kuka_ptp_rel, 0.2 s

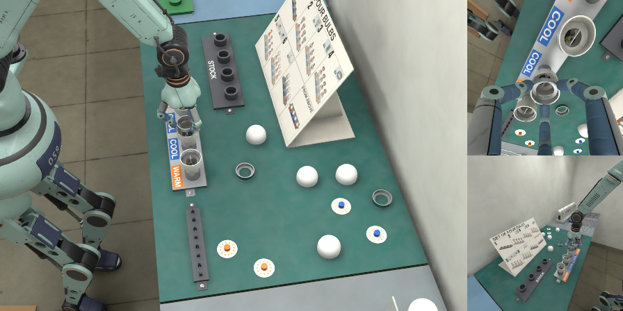R joints -11 23 118 -4 29 -3, 412 81 114, 4 0 -100, 95 30 4, 44, tips 0 -30 146, 26 15 146, -26 14 146. Torso joints 274. Base. Camera 710 -908 1265, -11 61 -78, 99 15 -2

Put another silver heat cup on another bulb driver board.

PTP_REL {A1 -0.06, A2 0.75, A3 -0.03, A4 -0.13, A5 -0.71, A6 0.20}
GRIP(28.8)
